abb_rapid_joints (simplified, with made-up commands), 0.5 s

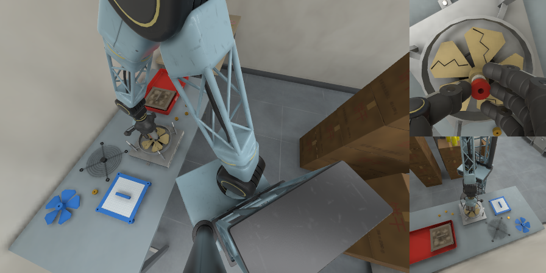R joints -33 20 1 128 -2 30 17, 484 275 125, 5 2 -100, 95 32 5, 22, tips 0 -20 174, 30 15 175, 0 26 179, -30 16 175. Torso joints 491. Camera 0 175 805, 44 -21 -87, -43 -90 0
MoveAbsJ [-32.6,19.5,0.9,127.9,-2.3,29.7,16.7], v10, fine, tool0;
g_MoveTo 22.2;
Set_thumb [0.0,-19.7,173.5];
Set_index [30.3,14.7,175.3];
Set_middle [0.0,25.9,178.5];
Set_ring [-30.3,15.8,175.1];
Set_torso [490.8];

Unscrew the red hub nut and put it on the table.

MoveAbsJ [-17.8,20.7,16.0,127.2,-7.3,31.0,-30.6], v150, fine, tool0;
g_MoveTo 7.3;
Set_thumb [0.0,-7.7,169.7];
Set_index [30.3,12.7,175.0];
Set_middle [0.0,10.3,174.0];
Set_ring [-30.3,13.8,175.1];
